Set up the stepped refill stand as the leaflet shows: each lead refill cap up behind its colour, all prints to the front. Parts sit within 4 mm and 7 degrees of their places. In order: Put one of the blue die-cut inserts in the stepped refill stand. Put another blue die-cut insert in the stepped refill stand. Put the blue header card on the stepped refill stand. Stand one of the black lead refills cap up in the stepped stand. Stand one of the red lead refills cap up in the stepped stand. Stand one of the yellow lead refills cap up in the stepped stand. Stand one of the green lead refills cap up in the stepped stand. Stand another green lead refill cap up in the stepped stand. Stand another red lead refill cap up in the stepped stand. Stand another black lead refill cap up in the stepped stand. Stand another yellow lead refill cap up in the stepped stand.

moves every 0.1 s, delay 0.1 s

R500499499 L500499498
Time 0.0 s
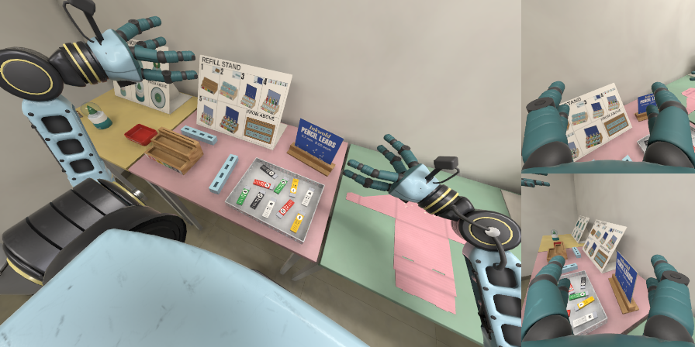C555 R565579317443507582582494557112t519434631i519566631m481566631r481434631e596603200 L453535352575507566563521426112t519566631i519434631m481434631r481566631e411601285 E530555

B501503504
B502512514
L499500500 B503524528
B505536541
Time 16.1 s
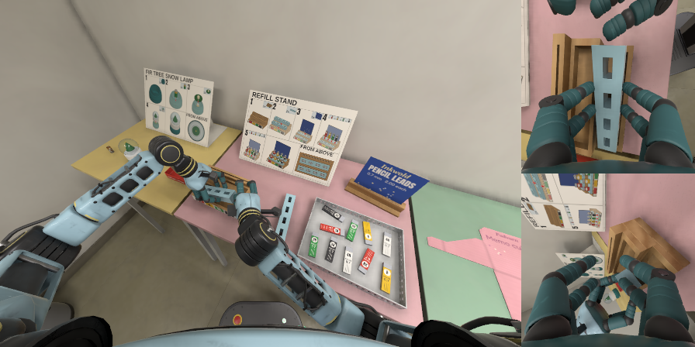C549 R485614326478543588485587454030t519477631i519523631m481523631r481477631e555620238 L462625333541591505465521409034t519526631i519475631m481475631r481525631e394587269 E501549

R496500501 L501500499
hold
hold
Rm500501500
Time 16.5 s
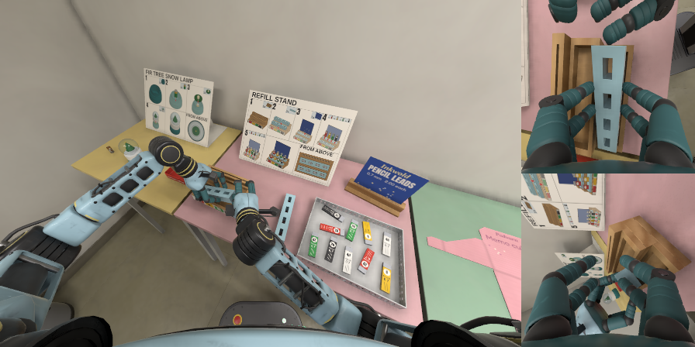C549 R483614327478543588485587453030t519477631i519523631m481522631r481477631e554620239 L461625333541591506465521409034t519525631i519475631m481475631r481525631e394587269 E501549

hold
Rm500502500
Lt500499500i500502500m500502500r500498500
Lt500501500i500499500m500499500r500501500
Lt500502500i500498500m500498500r500502500
Rm500502501 Lt500504500i500496500m500496500r500504500
Rm500503501 Lt500504500i500496500m500496500r500504500
Li500496500m500496500r500504500
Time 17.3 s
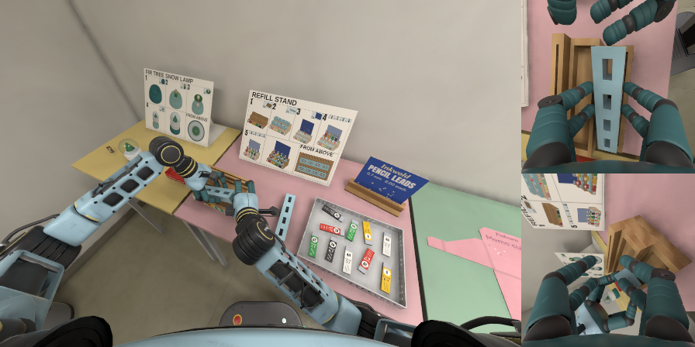C549 R483614327478543588485587453030t519477631i519523631m481522630r481477631e554620239 L462625333541591505465521409038t519527631i519473631m481473631r481527631e394587269 E501549

Li500497500m500497500
Rm500503501
R500502500 L500499499
R501506500501500500500 L500497499
R502511499 L499493499t500501500
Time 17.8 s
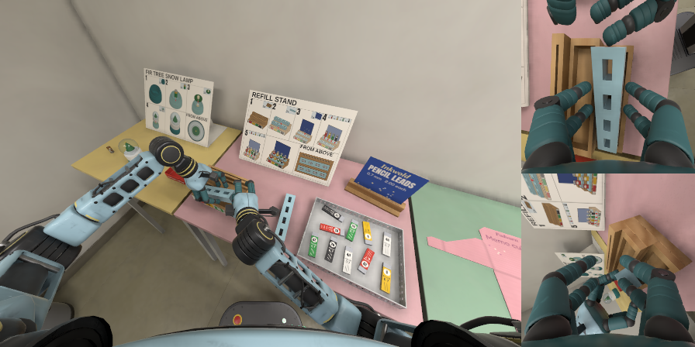C549 R483614327478543588485587453030t519477631i519523631m481522631r481477631e554620239 L462625333541591505465521409044t519530631i519470631m481470631r481531631e394587269 E501549

R503516498m500504502 L499488499
R504518498 L498484498500499500500
R504520498m500505502 L498482498
R503520498 L497483499
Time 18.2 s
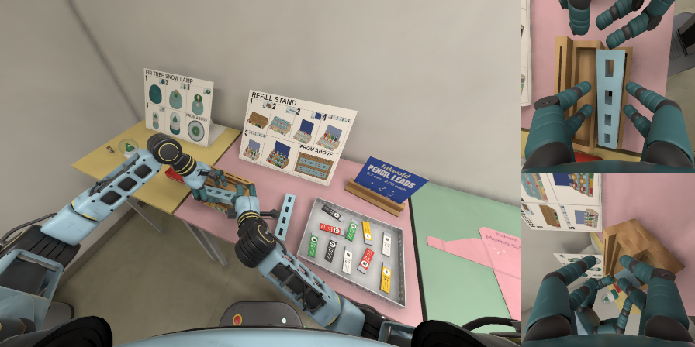C549 R484618326478542588485588454030t519477631i519523631m481522631r481477631e556620238 L461622333541591505465521409045t519531631i519470631m481469631r481531631e394586269 E501549

R503520498m500505501 L498486499
R502518498 L499490499
R502516499
R501514499m500502500
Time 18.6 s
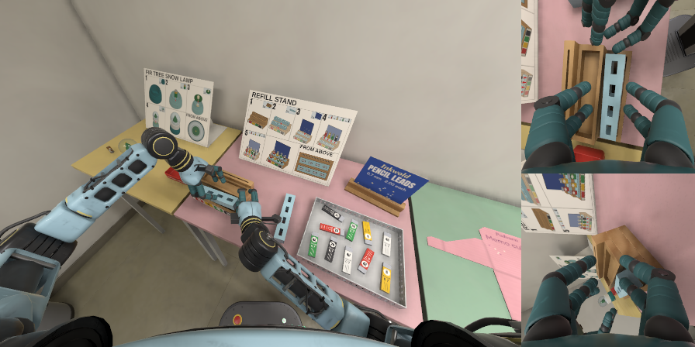C549 R486624326478542588485588454030t519477631i519523631m481525632r481477631e559620236 L460617332541591506466521409045t519531631i519469631m481469631r481531631e393585270 E501549

R501512499m500501500
R500510499
R500508499m500499500
R500505499 L500500499
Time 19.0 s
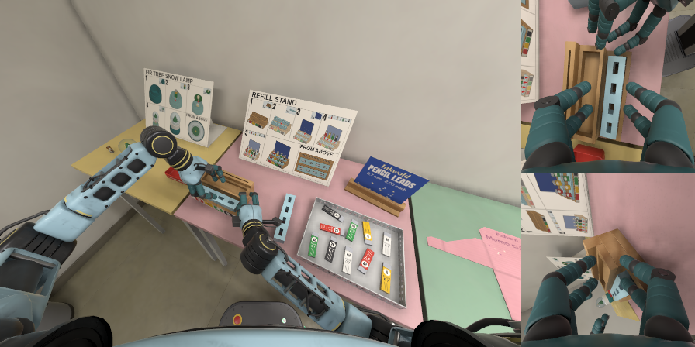C549 R486628326478542588485588454030t519477631i519523631m481526632r481477631e560620235 L460617332541591506466521409045t519531631i519469631m481469631r481531631e393585270 E501549

R500503499m500499500
hold
hold
hold
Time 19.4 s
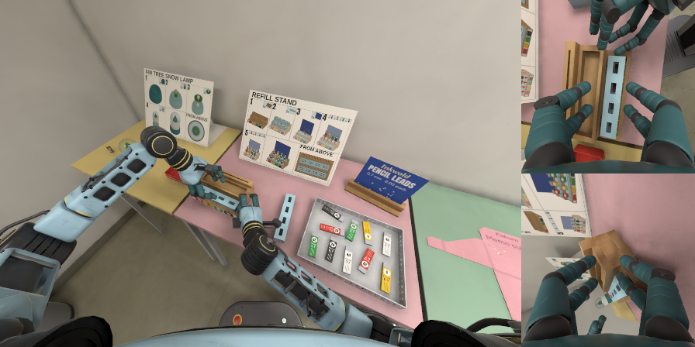C549 R486630325478542588485588454030t519477631i519523631m481523631r481477631e561620235 L460617332541591506466521409045t519531631i519469631m481469631r481531631e393585270 E501549

hold
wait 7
R502499499 L505494498501503501500
R504497498 L510489496501506502500
R509493497500500501500 L518479493502511503500e509493516
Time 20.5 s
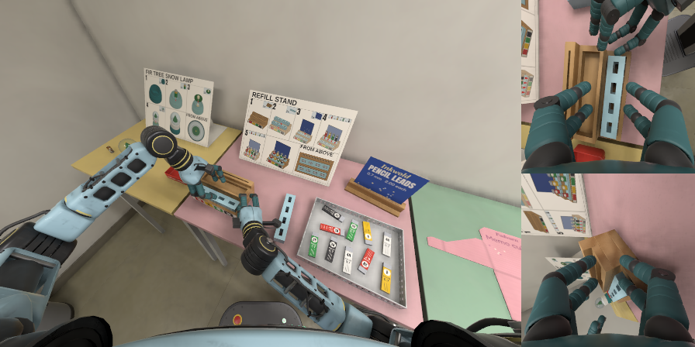C549 R486630325478542588485588454030t519477631i519523631m481524631r481477631e561620235 L461616332541591505464521409045t519531631i519469631m481469631r481531631e393585270 E501549

R515489498 L526473490503516505500
R526487501499502503500m500499500 L531470488505520506500
R537486505498503504500 L534471487506522508500
R550488510498504506500e531495495 L534476488507523508500
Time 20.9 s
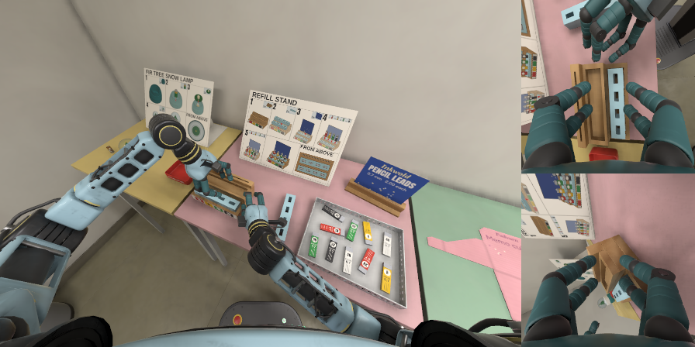C549 R491626325478542588483587454030t519477631i519523631m481523631r481477631e564620234 L468608329536593502448522417045t519531631i519469631m481469631r481531631e397582276 E501549

R559490514497504507500e540492495 L535483488507523509500
R566492516497504508500e546489495 L535491489508523509500
R568491517497503508500e550485497 L536497489509522508500
R569491517497504508500e551482498 L537502489510522508500
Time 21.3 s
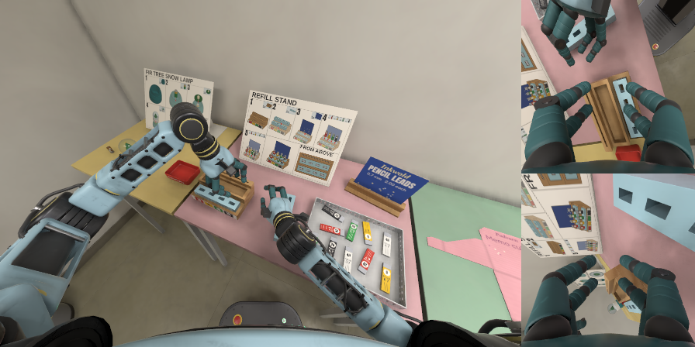C549 R510624330478544587474584451030t519477631i519523631m481523631r481477631e576618232 L479603326528596502427522435045t519531631i519469631m481469631r481531631e405580284 E501549

R569490517497504508500e550478498 L537504488510522508500
R569490516496505507500e548475498 L536505488510522508500
R569490516496505507500e546472498 L535505487510522508500
R566490516496506506500 L534506487511522507500
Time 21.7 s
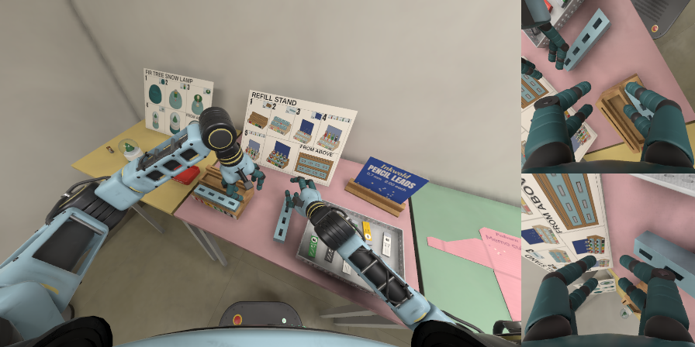C549 R531621335477545586465579449030t519477631i519523631m481523631r481477631e592612231 L490605323520598507412521457045t519531631i519469631m481469631r481531631e413579289 E501549

R561490515496506505500 L533508486511522508500
R549491512497505504500 L531510486511522508500
R535493509 L530513487511521508500
R520495505499502501500 L529519488511521507500
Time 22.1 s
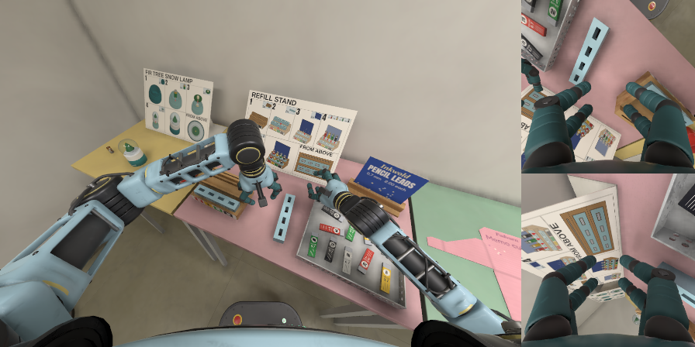C549 R550619340479548585458574448030t519477631i519523631m481523631r481477631e604602231 L501608319513598514403515482045t519531631i519469631m481469631r481531631e422578293 E501549

L528524488512521507500
R503498500500501500500 L527529488512522506500
L526533489513522506500
L525535489512521505500
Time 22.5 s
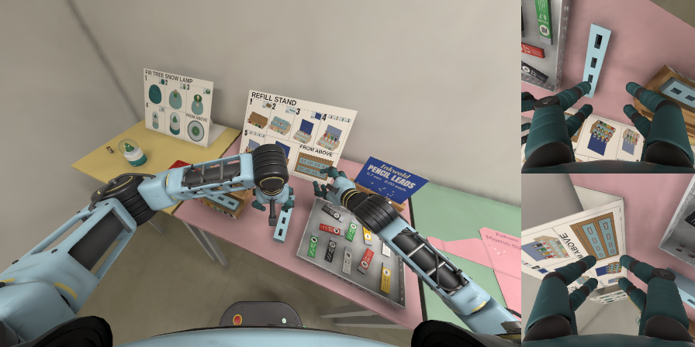C549 R554618341480548585457574448030t519477631i519523631m481523631r481477631e607599231 L510616316510597524401508507045t519531631i519469631m481469631r481531631e429578294 E501549

L523534489511520504500
L518529490509516503500
L513521492507512502500
L507512495
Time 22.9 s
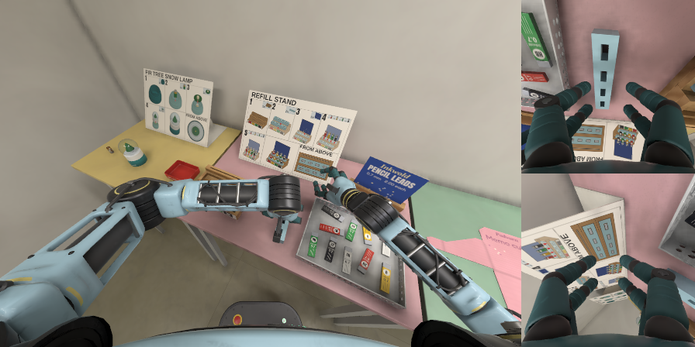C549 R554618341480548585457574448030t519477631i519523631m481523631r481477631e607599231 L517626313511594533404501528045t519531631i519469631m481469631r481531631e435581294 E501549

hold
L500502498
hold
hold
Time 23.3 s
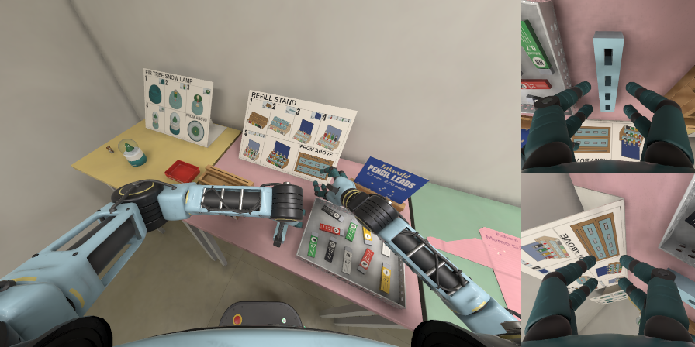C549 R554618341480548585457574448030t519477631i519523631m481523631r481477631e607599231 L519628312511593535405500532045t519531631i519469631m481469631r481531631e436582294 E501549

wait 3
R497499499 L498499500
hold
hold
L498500499
hold
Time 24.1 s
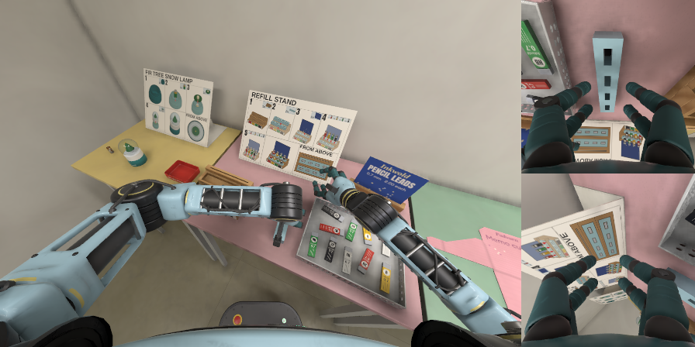C549 R553618341480548585457574448030t519477631i519523631m481523631r481477631e607600231 L518628312512593535405500532045t519531631i519469631m481469631r481531631e436582294 E501549

hold
L499505499
L500511499501501500500
L500518499
L500522499
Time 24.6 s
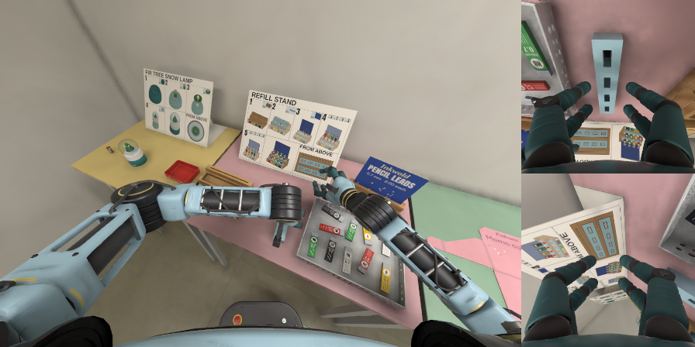C549 R553618341480548585457574448030t519477631i519523631m481523631r481477631e607600231 L518630312511593535405499532045t519531631i519469631m481469631r481531631e435582294 E501549

L499523499
L499521499500500499500
L499516499
L499510499
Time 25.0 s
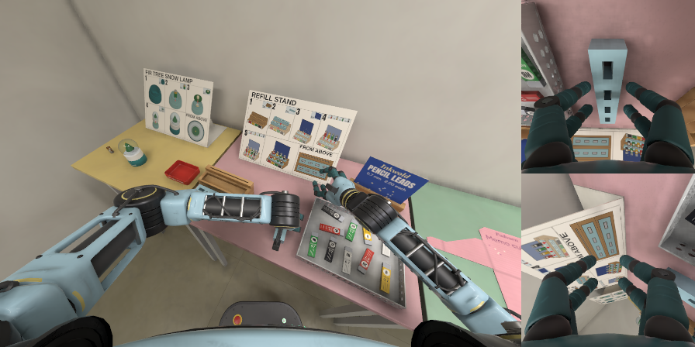C549 R553618341480548585457574448030t519477631i519523631m481523631r481477631e607600231 L518637313512593536405499533045t519531631i519469631m481469631r481531631e435585292 E501549

L499505500
hold
hold
Lt500495500i500506500m500506500r500494500
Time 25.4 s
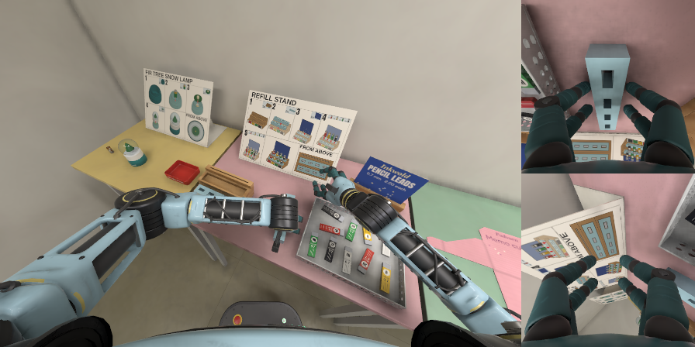C549 R553618341480548585457574448030t519477631i519523631m481523631r481477631e607600231 L519640313512593536405500533045t519531631i519469631m481469631r481531631e435586292 E501549

Lt500489500i500511500m500512500r500488500
Lt500489500i500511500m500511500
Lt500497500i500506499m500505499r500494499
Lt500499499i500505498m500504498
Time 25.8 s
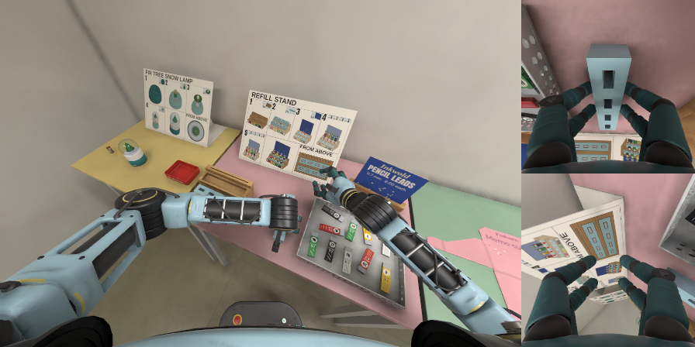C549 R553618341480548585457574448030t519477631i519523631m481523631r481477631e607600231 L519640313512593536405500533032t519524631i519476632m481476632r481524632e435586292 E501549

hold
Li500504498
Li500503499
hold
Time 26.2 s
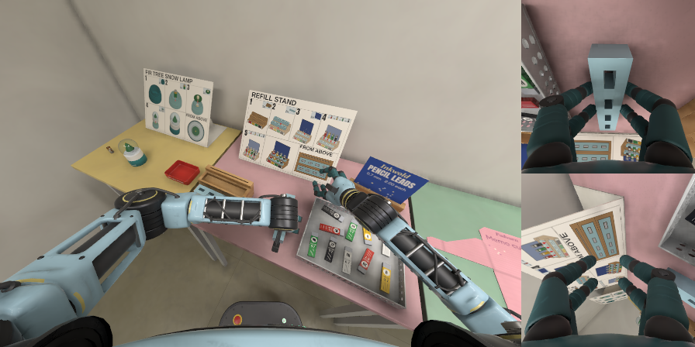C549 R553618341480548585457574448030t519477631i519523631m481523631r481477631e607600231 L518640313512593536405500533033t519525631i519476631m481476631r481525631e435586291 E501549

hold
L499495499
L498490500500499500500
L495481503499497501500
L490472507498493502500
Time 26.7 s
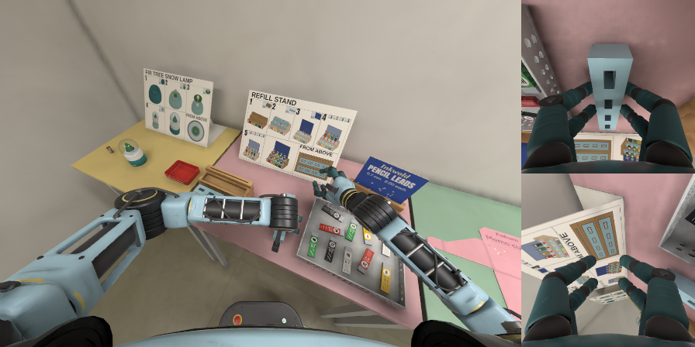C549 R553618341480548585457574448030t519477631i519523631m481523631r481477631e607600231 L518639313512593536405500532033t519525631i519476631m481476631r481525631e435585292 E501549

L483464513497488502500
L477458517495483503500e496481509
L472455519495479503500
L470454520494477503500
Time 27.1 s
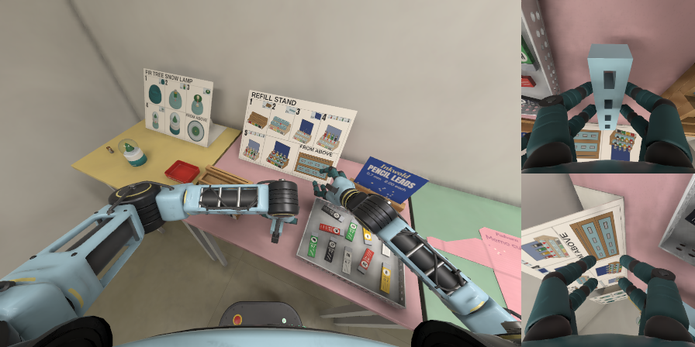C549 R553618341480548585457574448030t519477631i519523631m481523631r481477631e607600231 L514629316507594534402499522033t519525631i519476631m481476631r481525631e434582294 E501549

L470457519494476502500e495479508
R498499498 L470462519494475502500e492473509
R492499498499501501500 L470468518495475501500e489468509
R483498498497501502500 L470473518496474500500e486464508
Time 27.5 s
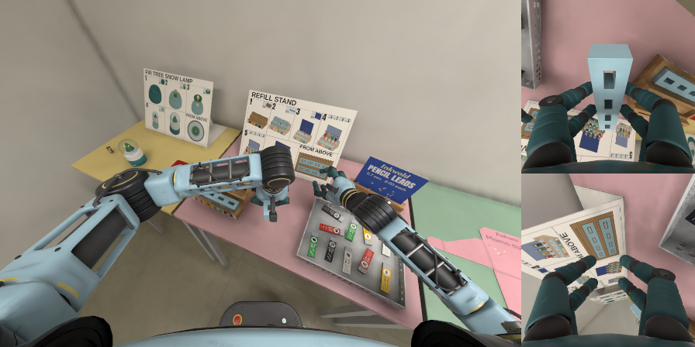C549 R553618341480548585457574448030t519477631i519523631m481523631r481477631e607600231 L505615322497596528400497497033t519525631i519476631m481476631r481525631e432575296 E501549

R468496497494503505500 L470477517496474499500e486467506
R454493496491504507500 L469480517496474499500e485469504
R443491495490505510500 L469481516496475499500e485473502
R436489494489506511500 L468482515496475499500e483473500
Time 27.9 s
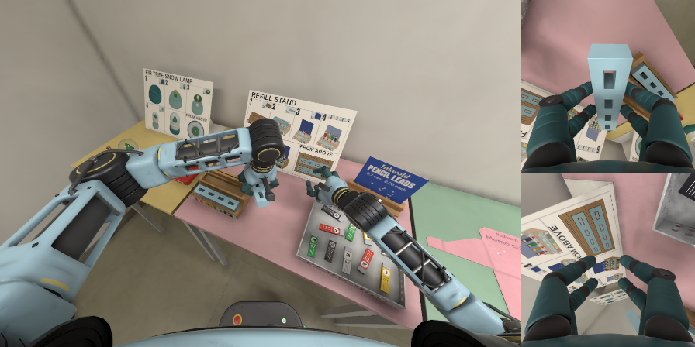C549 R545617341480552583452569446030t519477631i519523631m481523631r481477631e601605235 L495608328490597521405497469033t519525631i519476631m481476631r481525631e427564298 E501549

R432489492490507512500 L469483513496475499500e485477499
R430491490491508512500 L469486513496475498500e486483498
R429492489492509512500 L471491513497475498500e487492497
R430493488495509511500 L472497514497475498500e487499496
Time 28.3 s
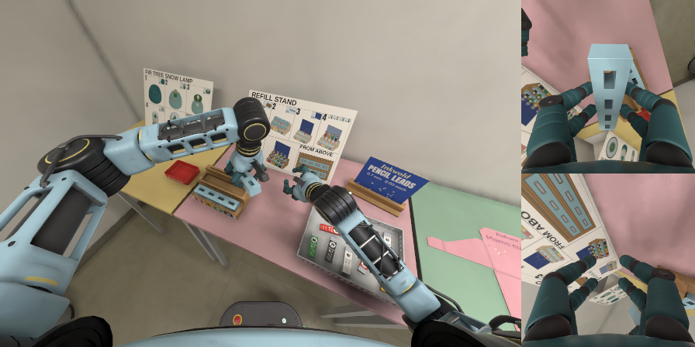C549 R525615339480558579440556443030t519477631i519523631m481523631r481477631e584614244 L486603333487598513417496444033t519525631i519476631m481476631r481525631e422557298 E501549

R434492488497510511500 L473507515498475497500e488505496
R439492488500509511500 L474516516499475497500e487507495
R452492490501507510500 L474525517500476497500
R464493492502505507500 L476530516501478498500
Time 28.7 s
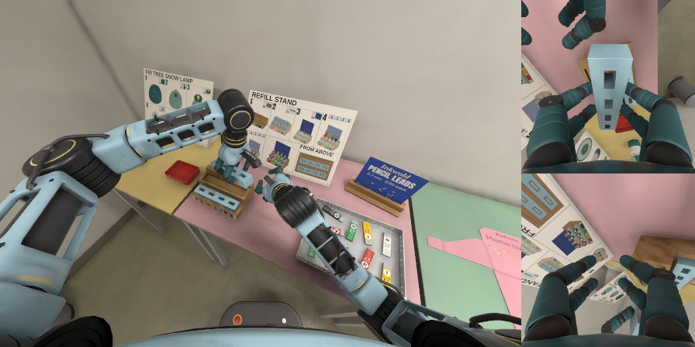C549 R504613335481560578428545448030t519477631i519523631m481523631r481477631e564618248 L477604338487599507435497424033t519525631i519476631m481476631r481525631e418557297 E501549

R480495495 L480529513501482499500
R490497497 L485523509502487499500
Rm500501500 L491514505502492500500
R500499499500500501500 L496507501501496500500
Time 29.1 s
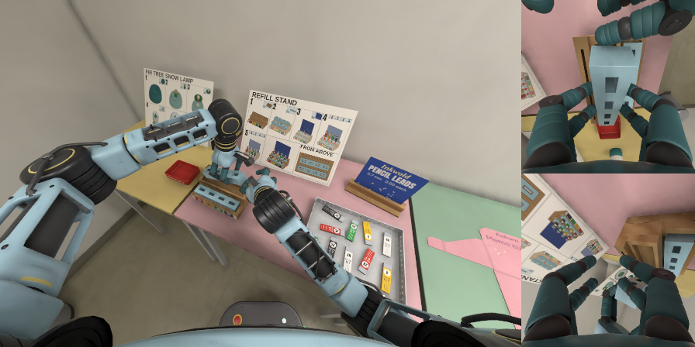C549 R495611334481557580423542452030t519477631i519523631m481522631r481477631e557618248 L470613342488599504453498412033t519525630i519476630m481476631r481525631e415561295 E501549

hold
hold
hold
hold
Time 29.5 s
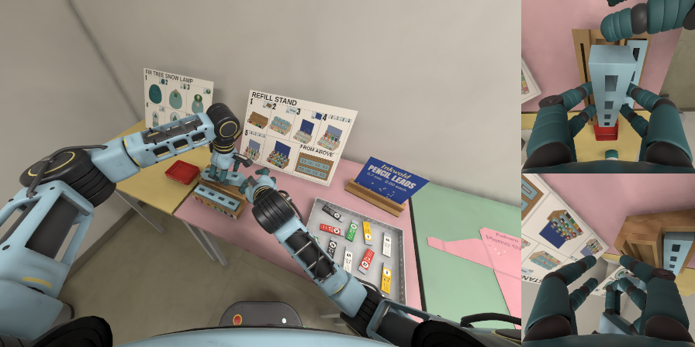C549 R495611334481557580422541452030t519477631i519523631m481523631r481477631e557618248 L469615343488599505456499410033t519525630i519476631m481476631r481525631e414562295 E501549

hold
L501499499
R502500499 L502499499
hold
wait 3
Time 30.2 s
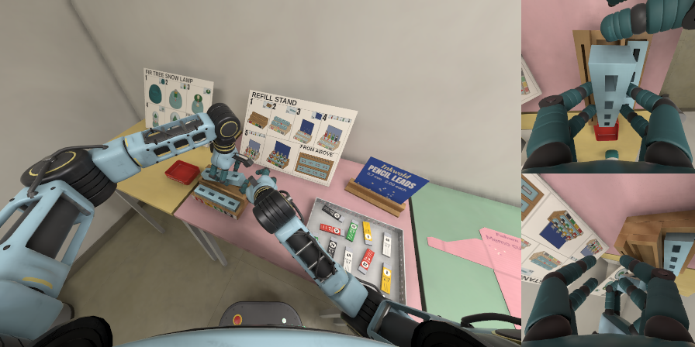C549 R495611334481557580422541452030t519477631i519523631m481523631r481477631e557618248 L469615343488599505456499410033t519525630i519476631m481476631r481525631e415562295 E501549

R499501499 L501500499500500501500
R498503500 L501501499500500502500
R497505500 L501503499500499504500
R497505500 L501505499499499504500
R497505500 L500507499499499504500
